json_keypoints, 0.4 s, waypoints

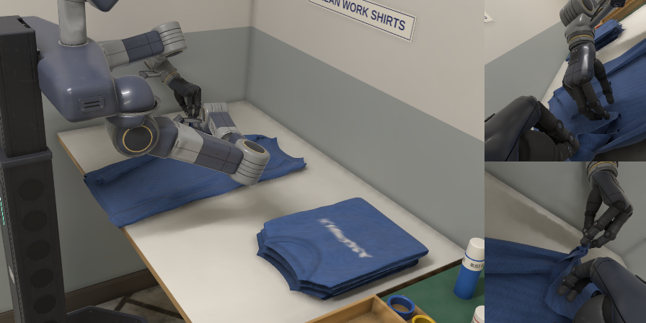R 471 159 830, 6 19 -98, 33 92 20, 34, tips 15 22 124, 24 72 125, 6 71 125, -10 40 66, -22 40 59. L 504 274 882, 13 -35 -93, -32 87 -37, 0, tips 15 -46 124, 24 -46 124, 6 -49 126, -10 -43 56, -22 -42 51. Base. Camera -379 -1302 1692, 51 72 -47, 84 -54 7
{"right": {"points": [463.2, 136.6, 947.4, 461.8, 133.9, 824.5, 479.6, 184.0, 835.1], "thumb": [15.0, 22.1, 123.8], "index": [24.1, 71.6, 125.0], "middle": [6.1, 71.1, 125.1], "ring": [-9.6, 39.8, 65.8], "little": [-21.6, 39.6, 59.1]}, "left": {"points": [488.3, 316.2, 993.6, 500.5, 282.8, 878.6, 507.0, 265.4, 886.1], "thumb": [15.3, -46.0, 123.7], "index": [23.8, -45.9, 124.3], "middle": [6.0, -49.4, 126.1], "ring": [-9.8, -42.9, 55.9], "little": [-21.8, -41.6, 51.1]}, "base": [0.0, 0.0, 0.000]}

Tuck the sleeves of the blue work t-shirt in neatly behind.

{"right": {"points": [463.3, 140.2, 939.7, 462.3, 137.4, 816.7, 480.1, 187.6, 827.4], "thumb": [15.1, 21.9, 123.9], "index": [24.0, 71.7, 124.9], "middle": [6.1, 71.0, 125.1], "little": [-21.3, 39.6, 58.7]}, "left": {"points": [488.2, 315.9, 993.8, 500.5, 282.5, 878.8, 506.9, 265.1, 886.2], "thumb": [20.2, -81.4, 102.7], "index": [17.8, -29.5, 116.2], "middle": [3.6, -28.9, 112.9], "ring": [-9.9, -43.2, 55.7], "little": [-21.0, -40.7, 51.8]}, "base": [-0.2, 0.0, 0.000]}
